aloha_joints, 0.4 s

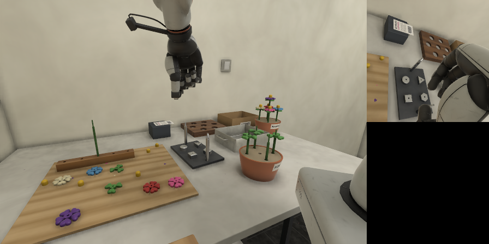R joints 13 1 118 -60 60 71, 525 -220 285, 0 -1 -100, 26 -97 1, 17, tips 24 39 155, 24 94 156, 9 62 105, -14 57 94, -30 56 85. Torso joints 582. Base. Camera 290 298 365, 37 -89 -27, -92 -38 -1
[0.226, 0.009, 2.056, -1.043, 1.052, 1.236, 0.13, 0.024, 0.039, 0.155, 0.024, 0.094, 0.156, 0.009, 0.062, 0.105, -0.014, 0.057, 0.094, -0.030, 0.056, 0.085, 0.582, 0.000, 0.000, 0.000]

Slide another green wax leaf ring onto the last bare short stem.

[0.114, 0.311, 1.844, -1.105, 1.176, 1.492, 0.13, 0.024, 0.039, 0.155, 0.024, 0.094, 0.156, 0.009, 0.062, 0.106, -0.014, 0.057, 0.094, -0.030, 0.056, 0.085, 0.582, 0.000, 0.000, 0.000]
